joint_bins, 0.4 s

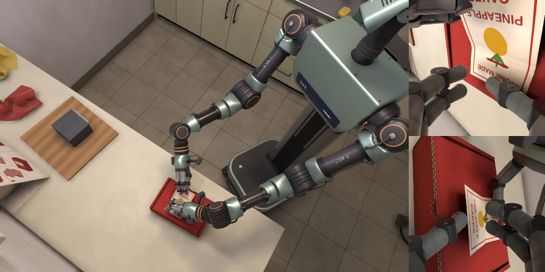R joints 30 -6 61 49 -72 -49, 637 1 116, 28 78 -55, 59 31 74, 18, tips 0 -19 146, 12 17 146, -12 17 147. L joints 36 -8 54 27 -58 -61, 713 50 99, 49 -50 -71, -37 62 -69, 19, tips 0 18 145, 12 -18 147, -12 -18 147. Torso joints 783. Base. Camera 793 262 1244, -27 -35 -90, -87 48 8

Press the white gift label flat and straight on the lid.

128 128 128 128 128 128 36 128 128 128 128 128 128 128 128 128 128 128 128 128 128 128 77 128 127 128 128 128 128 128 128 128 128 128 128 128
